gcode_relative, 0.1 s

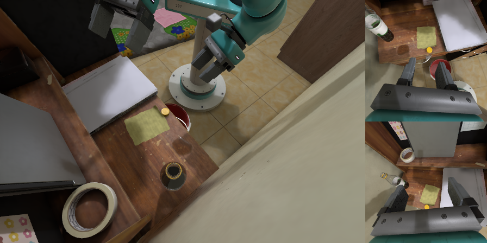R 739 -114 1045, 81 -17 -56, -27 -96 -11, 90. L 658 66 934, 51 -52 -69, -79 -60 -12, 46. Camera 987 93 1280, -42 -8 -90, -30 95 6

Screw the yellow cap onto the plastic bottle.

T1 G91 G1 X0.0 Y0.1 Z0.0
T2 G91 G1 X7.6 Y-10.8 Z-19.9 A-1.0 B0.8 C0.4 S45.8
